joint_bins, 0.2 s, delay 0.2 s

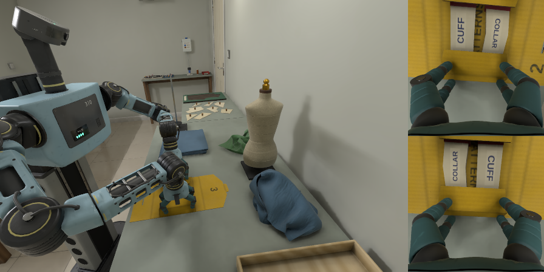R joints 59 33 -71 91 78 -83 31, 467 -80 34, -10 25 -96, 93 36 0, 80, tips 19 -48 131, 19 48 131, -19 48 131, -19 -48 131. L joints 44 39 -64 116 58 -83 87, 408 68 34, 9 -25 -96, -93 -37 1, 80, tips 18 48 131, 19 -48 131, -19 -48 131, -19 48 131. Torso joints 642. Base. Camera 676 -552 564, -18 87 -45, 98 17 -6

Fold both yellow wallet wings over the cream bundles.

136 108 124 98 130 120 77 180 128 128 128 128 128 128 128 128 128 128 128 128 121 113 125 133 106 112 181 183 128 128 128 128 128 128 128 128 128 128 128 128 128 128 128 128
